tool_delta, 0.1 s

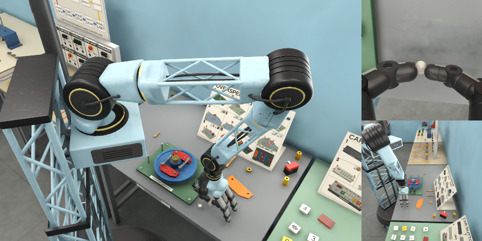R 129 1117 758, 1 100 0, 83 -1 -56, 8, tips 0 -18 158, 30 96 176, 0 14 160, -30 96 176. Base. Camera 1151, 0 66 75, 100 0 0

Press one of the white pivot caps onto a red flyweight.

R504450485500499491492t500508495i500499500m500487493r500499500 B500500500
